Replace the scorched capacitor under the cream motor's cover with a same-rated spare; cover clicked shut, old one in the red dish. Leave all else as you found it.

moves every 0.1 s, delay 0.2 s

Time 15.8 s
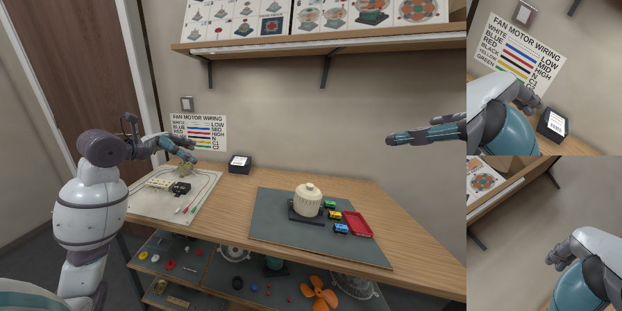C523 R583516318466533588592492538119t521486652i530630654m506630655e638586211 L463553383585546525526505404119t521513652i530370654m506370654e395635306

hold
Le491497497
Le477491493
Le467486489
Le465484488
L500499500e466482488
Le466481488
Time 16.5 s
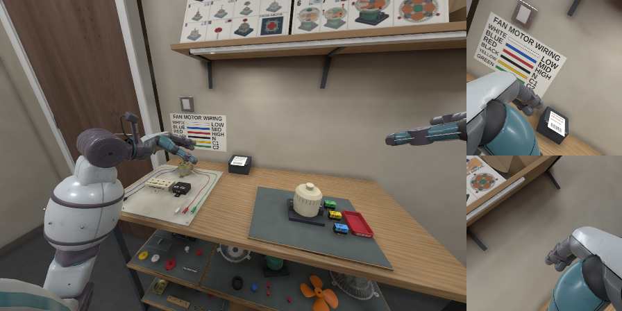C523 R583516318466533588592492538119t521486652i530630654m506630655e638586211 L463553383585546525526505404119t521513652i530370654m506370654e384631303

Le468480488
Le469480488
Le471479489
Le472478489
L500499500e473477489
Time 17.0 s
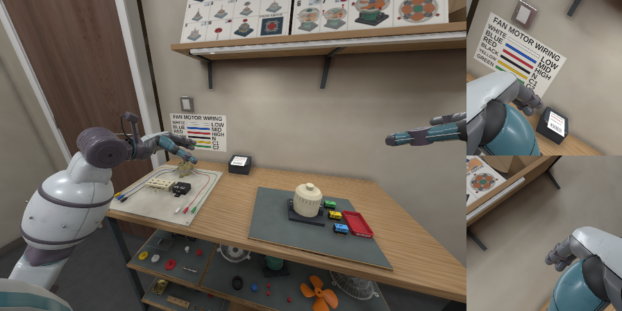C523 R583516318466533588592492538119t521486652i530630654m506630655e638586211 L463553383585547525526505404119t521513652i530370654m506370654e368620297

Le474476490
Le478479491
hold
hold
hold
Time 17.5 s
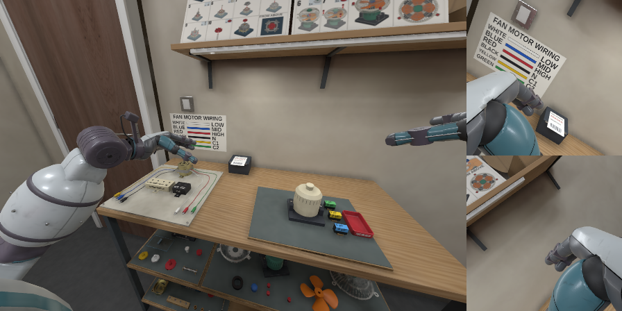C523 R583516318466533588592492538119t521486652i530630654m506630655e638586211 L463553383585546525526505404119t521513652i530370654m506370654e357610293

R504504504499498498500t500502501i500498501m500498500 L505500500502502502500t500498501i500502501m500502500
R507508508497496495500t500505501i500495501m500494500 L511501499504505504500t500496501i500505501m500505500
R514515514495493492500t500508501i500492501m500491500 L520502499507508507500i500504501
R518519519494490490500t500510501i500490500m500490500 L526503499508511508500t500495501m500501500
R521524523494488488500t500511500i500490500m500489500 L531503499510513510500t500489502i500505501m500502500
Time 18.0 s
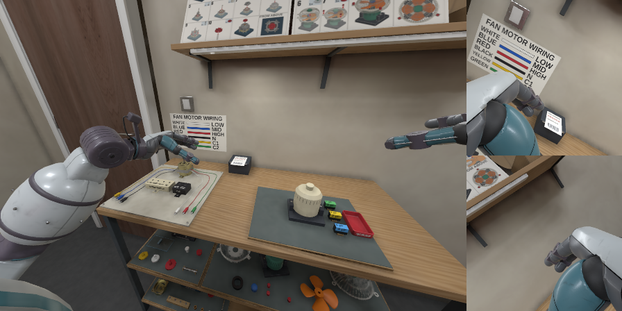C523 R586519321464538585590488543113t522491653i530624655m506625654e639586208 L467553383584549522520511403115t522510653i530375655m506374654e357608295

R522525524493488488500t500511500i500490500m500489500e505498480 L532503499510514511500t500499500i500501500
R522526525493488487500t500511500i500490500m500489500 L533502498511514511500
R523524525493487487500t500511500i500489500m500489500 L532502498511514510500
R522526525493487487500t500511500i500489500m500489500 L532503498511514510500e495468520
R523525525493488487500t500511500i500489500m500489500 L533503498510514510500
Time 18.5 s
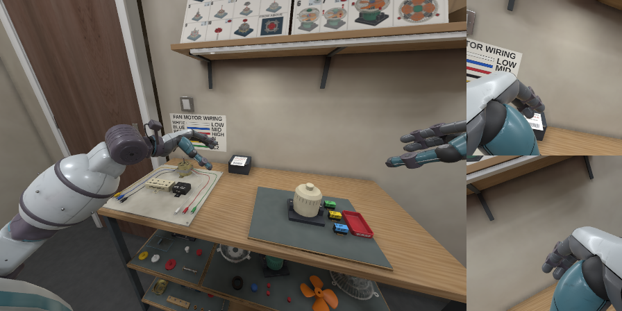C523 R597534334458558569572476565076t522510653i530606655m506606654e640585200 L484556382577562513490531405111t522508653i530376655m506376654e355597304

R522525525493488486500t500510500i500489500m500489500 L534503497510514511500
R522525526493488486500t500509500i500489500m500488500 L533502498511514511500
R521526526493487487500t500509500i500489500m500488500 L533502498511514510500
R521526526493487487500t500509500i500489500m500488500 L533502498511514510500
R521525525493488487500t500509500i500494500m500495500e500487516 L534503497511514510500
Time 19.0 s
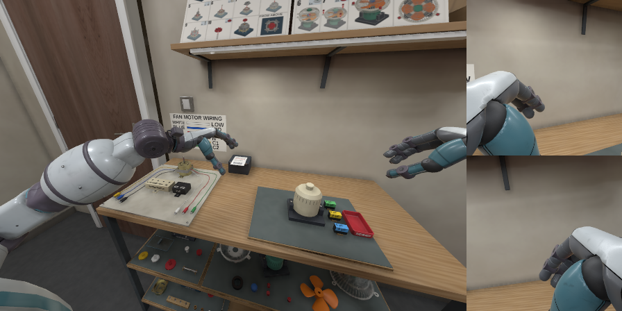C523 R606546345460574553553471580047t522523653i530591655m506590655e641581203 L498557380567573508464542416112t522508653i530376655m506376654e354576316

R520525525493488486500t500510500i500494500m500495500 L534503496511514511500
R519524524493489487500t500503499i500496499m500498499 L534503497510514511500
R517522522494490488500t501514496i500487497m500492498 L534503497510514510500
R513517517495492491500t500501500i500499500m500498500 L535503497511514510500
R510511511497495494500t500504500i500498500 L534503496511514510500
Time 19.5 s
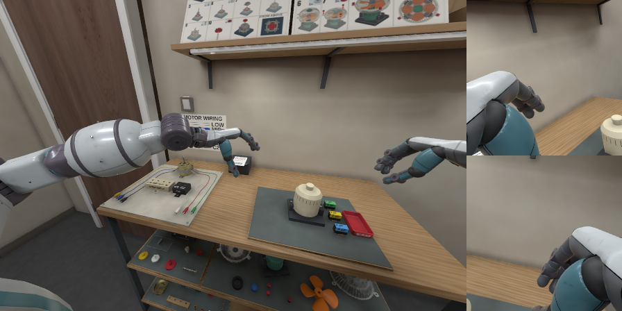C523 R617559356469588536529473592026t522534652i530579654m506581654e640576213 L514560379554584507438546436112t522508653i530376655m506376654e359545328

R505505505499497497500t501513497i500493498m500497499 L534502495511514511500
Rt500498501i500502501m500501501 L534503495510514511500e537437517
Ri500504501m500501500 L535502496510514511500e541443516
R500500500500501500500m500503501 L535503496510514510500e543449514
L534504496511514510500e545453512
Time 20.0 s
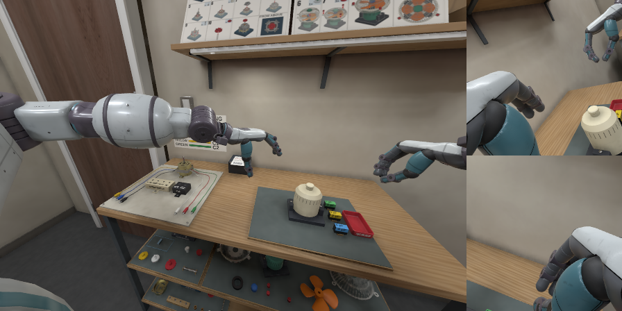C523 R619562359472591532522474594019t522539652i530578654m506580654e640575216 L530562378540591512417541463112t522508653i530376655m506376654e375512337

L534504496511514510500e546459511
L534504495511514511500e546468512
L533504495511514511500
L533504496511514511500
L533504496510514510500
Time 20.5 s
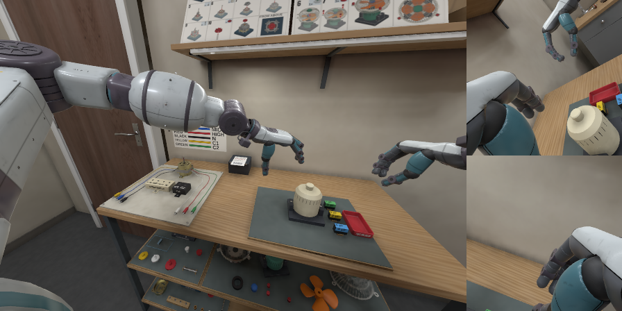C523 R619562359472591532523474594025t522535653i530580655m506581654e640575216 L546564376526594521404528492112t522508653i530376655m506376654e398493343

L533504495510514510500
L532504495510513510500
L531504496510513510500
L529504496510512509500
L522504497508509507500
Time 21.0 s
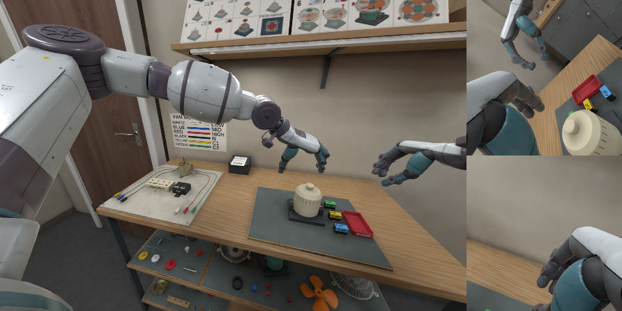C523 R619562359472591532523474594025t522535653i530580655m506581654e640575216 L562566375515593533402509518112t522508653i530376655m506376654e420487348

L515502498505506505500
L507500499502503502500
hold
hold
hold
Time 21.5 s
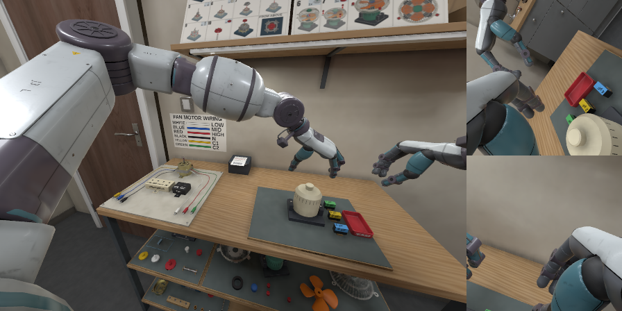C523 R619562359472591532523474594025t522535653i530580655m506581654e640575216 L569567374512591539404500528112t522508653i530376655m506376654e430486349

hold
L499509497t500496500i500503500m500504500
L498520493t500495501i500502500m500501500
L497532488t500485502i500509501m500505500e502511506
L498538487t500499500i500501500m500502500e503514508
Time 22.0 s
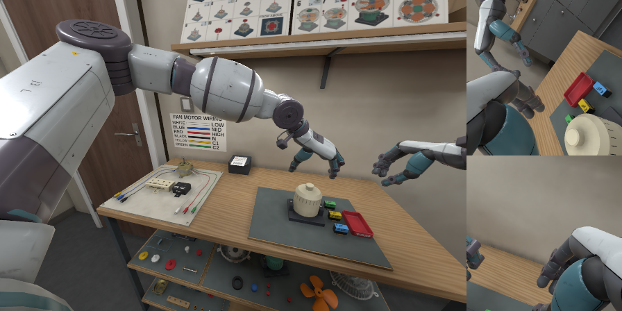C523 R619562359472591532523474594025t522535653i530580655m506581654e640575216 L568571373512591539404500528106t522505653i530378655m506378654e430486350

L498540490t500499499i500503500m500505500e506513508
L500534495t500499500i500502500m500502500e505516509
L500528498t500502499i500499499e501522511
L500522499t500499500i500499500m500501500e500519509
L500513500t500490501i500506501m500505500e501508504
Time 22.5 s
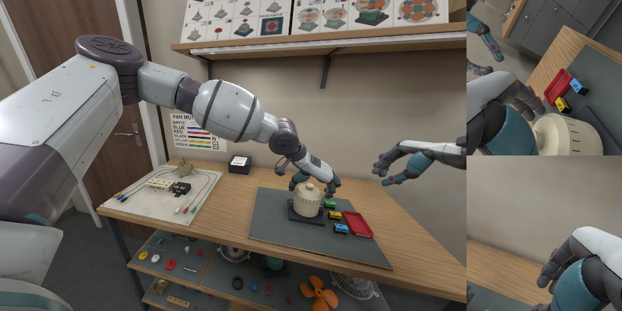C523 R619562359472591532523474594025t522535653i530580655m506581654e640575216 L568588369512591539404500528096t522499654i530383655m506382654e432494354

L500504500t500501500i500501500m500501500e500502501
Le499500500
Lm500502500
Li500502499m500506500
R500500500 Lt500502500i500507500m500510500
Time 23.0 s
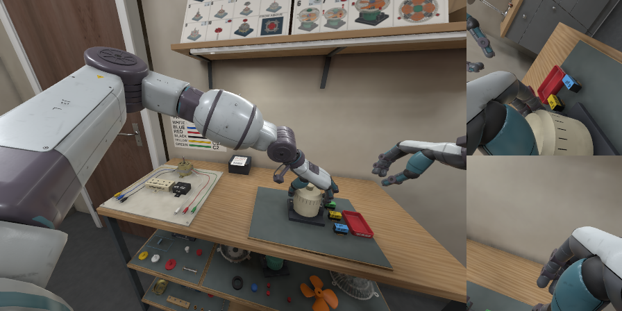C523 R619562359472591532523474594025t522535653i530580655m506581654e640575216 L568591369512591539404500528096t522501654i530383655m506385654e432496355

Li500510500m500505500
Li500506500m500501500
Lt500501500i500501500m500499500
Lt500493501i500504501m500503500
Lt500482501i500511500m500507499
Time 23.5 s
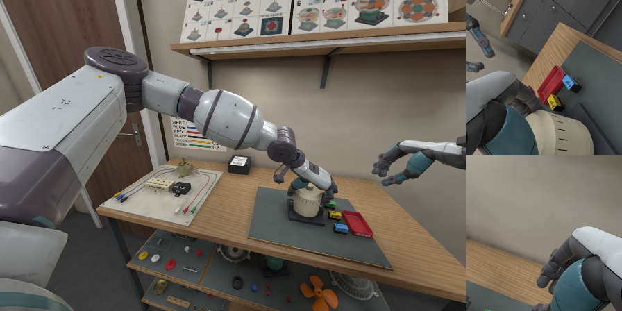C523 R619562359472591532523474594025t522535653i530580655m506581654e640575216 L568591369512591539404500528092t521503654i530390654m506390655e432496355

Lt501470501i500519500m500511499
Lt501471500i499521499m500511499
Lt501471498i499522498m500512498
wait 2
L499498500m501512499
L499496500m501511499
L500493500
L499490500
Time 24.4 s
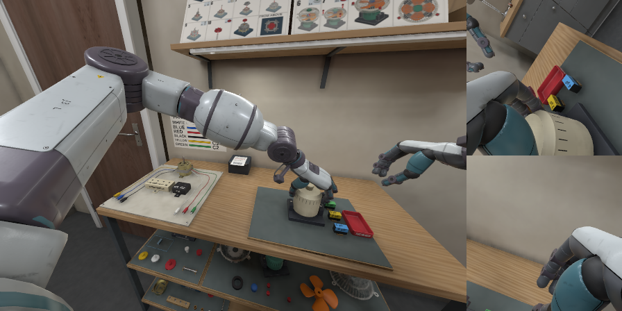C523 R619562359472591532523474594025t522535653i530580655m506581654e640575216 L568591368512591539404500528082t521495654i530393655m506393654e432496355

L499491500
hold
hold
hold
hold
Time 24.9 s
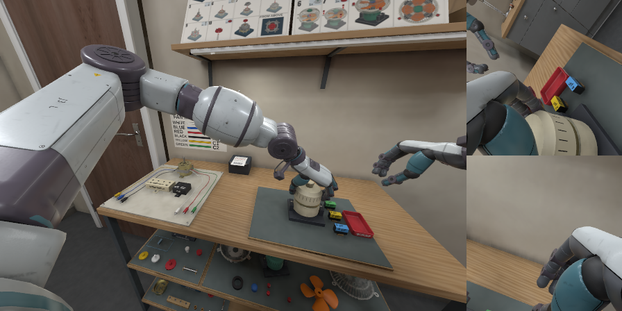C523 R619562359472591532523474594025t522535653i530580655m506581654e640575216 L568588369512591539404500528082t521496654i530393655m506393654e432495355

L500491499t501473499i499518499m500509499
L499482499t501479500i500514500m500507499
L497468501t501483501i500511500m500506500
R498500500 L491463503t501486501i500510500m500505500
R491503501499500500500 L476470510t500488501i499509500m500504500
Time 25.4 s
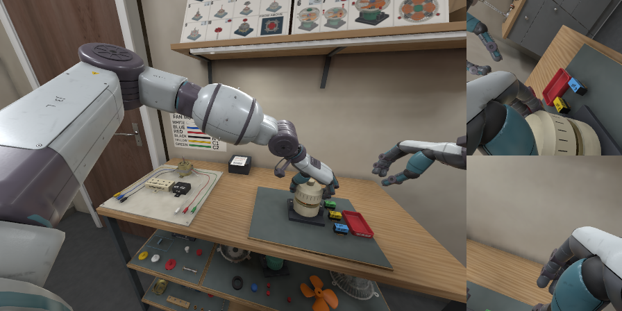C523 R619562359472591532523474594025t522535653i530580655m506581654e640575216 L568584368512591539404500528082t521496654i530393655m506393654e430493353

R481507503498500500500 L460486516t500489500i499507500
R467514506497500499500 L449498521t500490500
R456518508496501499500 L448500522t500491500i500506500m501503499
R448521508495501500500e492504518 L449500522
R447521507494501500500e491503520 L450500521
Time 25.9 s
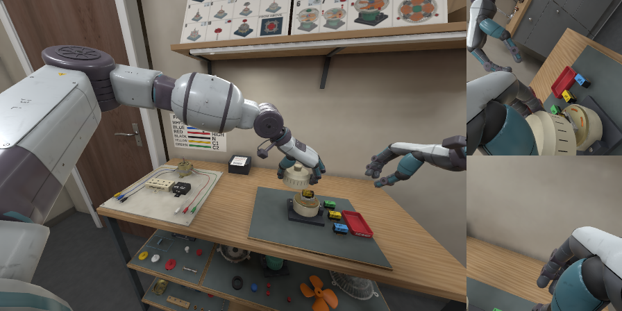C523 R610565360472592529523476595025t522535653i530580655m506581654e638577220 L551574375512591539404501528084t522497654i530393655m505393655e409499351

R449521507495500500500e490504522 L452501519t500491501i500505500
R453520507495500500500 L457501517
R464515506496500500500 L467501513
R475510504 L479500509i499505500m500502500
R488505501499500500500 L490500504
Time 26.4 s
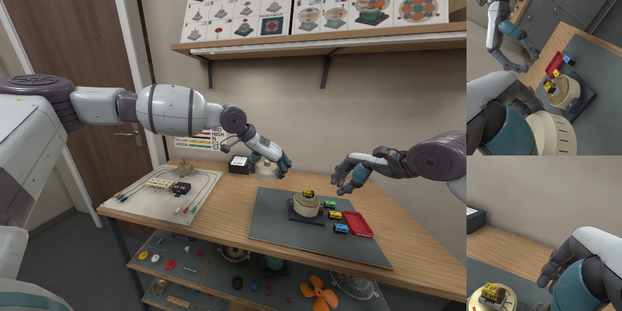C523 R585576363473594522524485596025t522535653i530580655m506581654e633579230 L528574384513591539404501529084t521498654i530393655m506393654e388512345

hold
hold
hold
hold
R494500504498501498500
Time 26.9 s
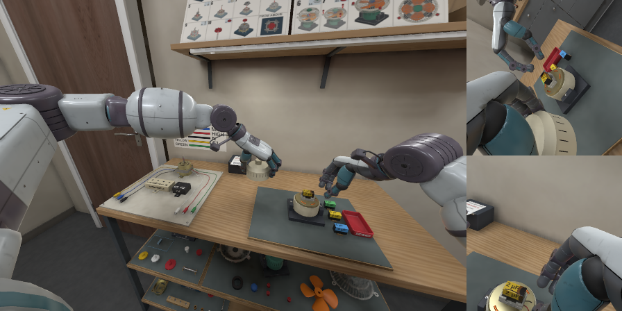C523 R581578364473594520524486596025t522535653i530580655m506581654e632579231 L524575386512592538404501528084t521497654i530393655m506393654e385513345

R486500509496501495500
R475501515494502492500
R471502517492503490500 L499500501
R474507515493502491500
R483510510495501493500e489489521
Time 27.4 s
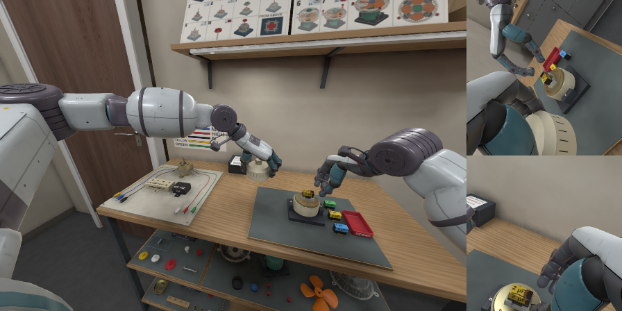C523 R575578368480597515525490596025t522535653i530580655m506581654e627575242 L524574386512592539404500528084t521497654i530393655m506393654e386513345

R493515504e495498508
R498514501e499503500 L501499499501500500500
R500511500
L500500500
R499500500
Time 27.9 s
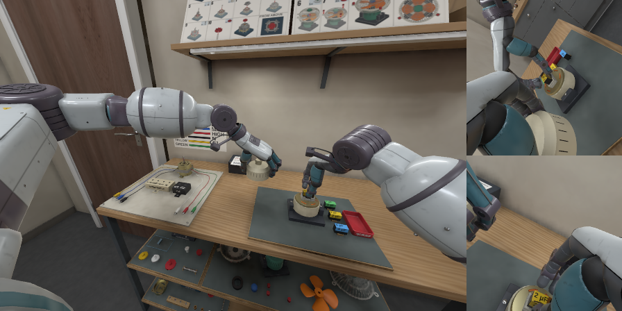C523 R569584371488599509526494596025t522535653i530580655m506581654e625573247 L524574386512591539404500528084t521497654i530393655m506393654e385513345

Rt500503500i500498500m500499500
Rt500506500i500495500m500495500
hold
Rt500505500i500495500m500495500
Rt500499500i500495500m500495500
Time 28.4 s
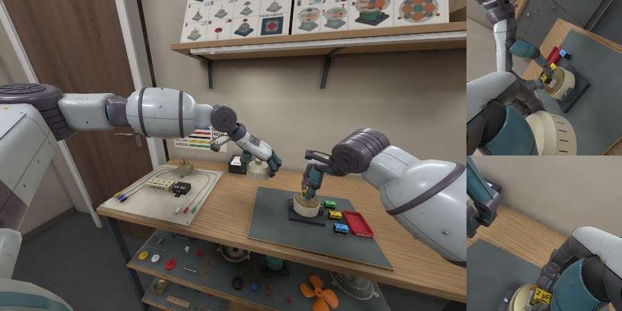C523 R569585371488599509526494596019t522538653i530578655m506578654e625574247 L524575386512591539404500528084t521497654i530393655m506393654e386513345

Ri500499500m500495500
Rt500510497i500495498m500498499
Rt502521494i500491496m500498498
Rt502527491i500487495m500496497
Rm500494497
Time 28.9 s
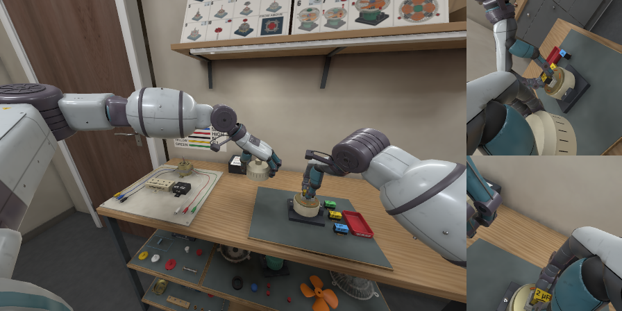C523 R569585371488599509526494596014t522539653i530574654m506574655e625574247 L524575386512591539404500528084t521497654i530393655m506393654e386513345

Ri499486495
Rt502523492
Rm501493497
hold
R500496500
R500490500
R504484499502500499500
R510482496505501499500
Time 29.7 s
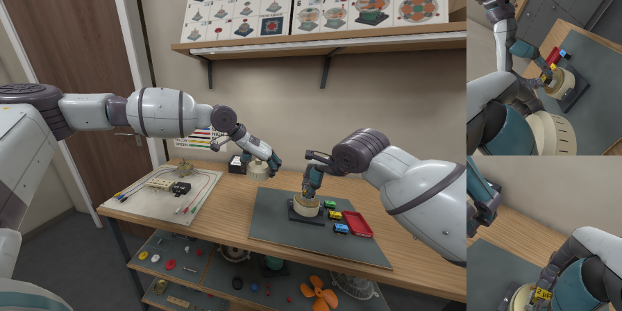C523 R569584371488599509526494596012t521541653i529574654m506575654e625573247 L524575386512591539404500528084t521497654i530393655m506393654e385513345

R521485490510501498500
R531493485515501496500
R539503482518501495500e523521448
R543509480519501495500
R546516480516501496500
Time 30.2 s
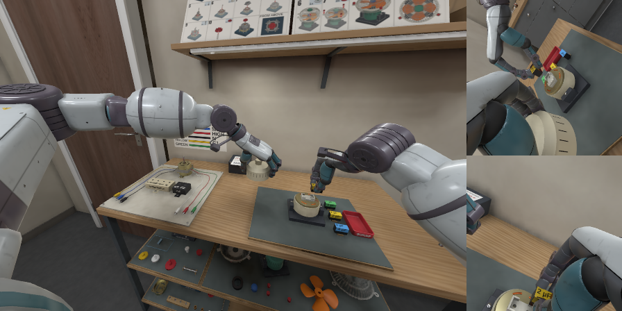C523 R578577367493597525526478594012t521541653i529574654m506575654e632576234 L524575386512591539404500528084t521497654i530393655m506393654e386513345

R546525481512500497500
R543532483507500499500e509520451
R540536485e507514458
R532531489501500500500e505509469
R523523492
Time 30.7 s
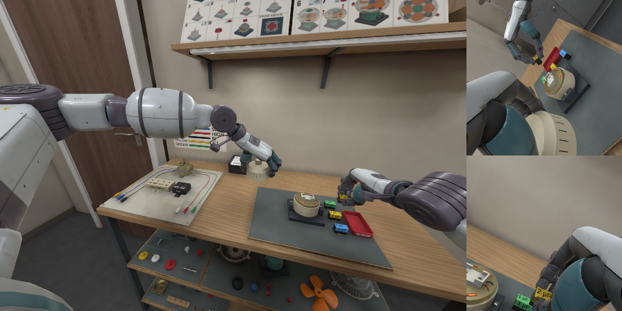C523 R600587359498590544526458587012t521541653i529574654m506575654e638587209 L524575386512591539404500528084t521497654i530393655m506393654e385513345

R513513495
hold
R501502500
hold
hold
